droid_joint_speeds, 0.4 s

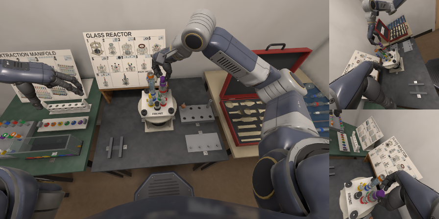R joints 29 80 -65 100 67 -83 24, 494 -29 354, 1 -1 -100, 77 64 0, 21, tips 15 27 124, 24 62 125, 7 65 125, -10 43 55, -22 42 51. L joints 79 79 -52 104 112 -100 -34, 369 296 404, 0 0 -100, -44 90 0, 96, tips 15 11 123, 24 -105 124, 6 -105 125, -10 -40 66, -22 -39 59. Torso joints 646. Base. Camera 103 -5 718, 53 -5 -84, -8 -100 0

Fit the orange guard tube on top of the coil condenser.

[0.02, 0.04, 0.04, -0.26, 0.08, 0.07, -0.26, 0.59, 0.000, -0.025, 0.000, 0.000, 0.031, 0.002, 0.000, 0.028, 0.000, 0.001, -0.006, 0.011, -0.002, -0.003, 0.011, 0.00, 0.00, 0.00, 0.00, 0.00, 0.00, 0.00, 0.00, 0.000, 0.000, 0.000, 0.000, 0.000, 0.000, 0.000, 0.000, 0.000, 0.000, 0.000, 0.000, 0.000, 0.000, 0.000, -0.001, 0.000, 0.000, 0.000]
